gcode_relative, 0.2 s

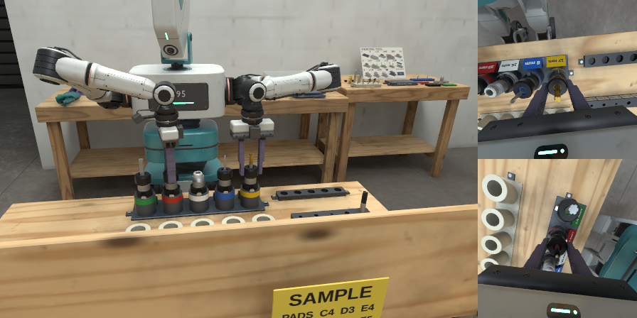R 333 -33 133, 0 0 -100, -99 -16 0, 50. L 331 222 133, 0 0 -100, -7 100 0, 48. Base. Camera 1347 31 611, -91 14 -39, 14 99 1

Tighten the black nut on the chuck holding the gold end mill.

T1 G91 G1 X0.0 Y0.2 Z-0.3 A0.0 B-0.5 C-23.6 S39.4
T2 G91 G1 X0.0 Y0.4 Z-0.1 A0.0 B-0.1 C-23.6 S38.4
